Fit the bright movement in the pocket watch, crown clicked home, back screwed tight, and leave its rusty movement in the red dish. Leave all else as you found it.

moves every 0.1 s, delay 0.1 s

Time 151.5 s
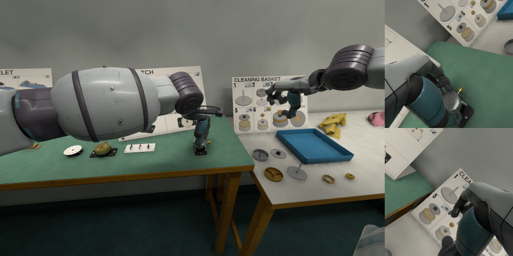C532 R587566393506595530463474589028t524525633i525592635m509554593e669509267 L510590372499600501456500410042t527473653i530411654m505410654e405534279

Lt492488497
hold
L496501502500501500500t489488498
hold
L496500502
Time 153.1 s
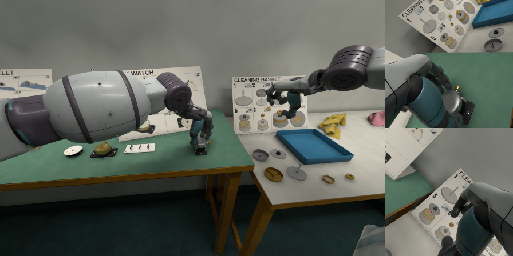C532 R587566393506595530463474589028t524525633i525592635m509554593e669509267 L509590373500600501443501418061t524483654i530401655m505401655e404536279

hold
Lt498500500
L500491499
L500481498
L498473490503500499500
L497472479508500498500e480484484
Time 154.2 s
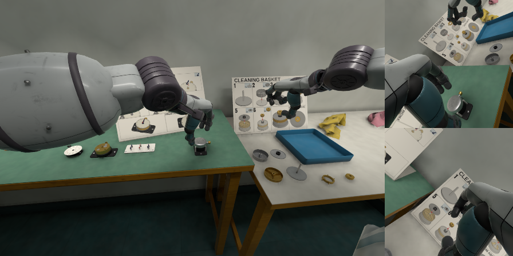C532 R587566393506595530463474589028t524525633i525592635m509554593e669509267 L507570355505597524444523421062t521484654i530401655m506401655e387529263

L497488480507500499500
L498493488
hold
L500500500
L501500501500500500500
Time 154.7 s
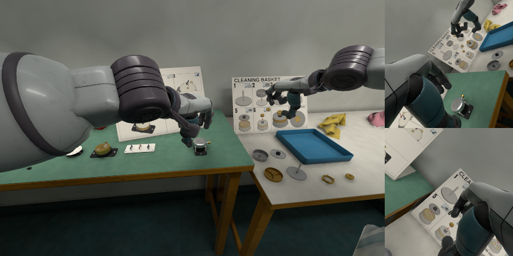C532 R587566393506595530463474589028t524525633i525592635m509554593e669509267 L505565348506594533444531423062t521484654i530401655m506401655e383529259

hold
hold
hold
hold
hold
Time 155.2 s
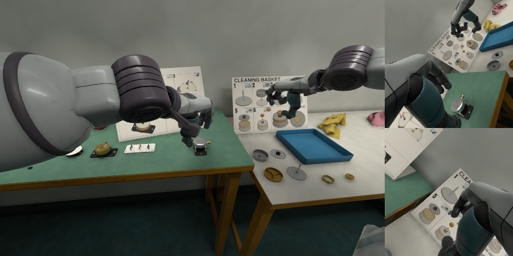C532 R587566393506595530463474589028t524525633i525592635m509554593e669509267 L505565348506594533444531423062t521484654i530401655m506401655e383529259

hold
hold
hold
hold
hold
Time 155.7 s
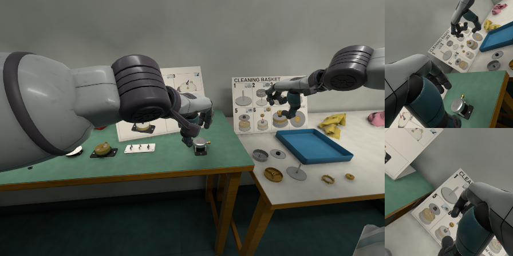C532 R587566393506595530463474589028t524525633i525592635m509554593e669509267 L505565348506594533444531423062t521484654i530401655m506401655e383529259

done
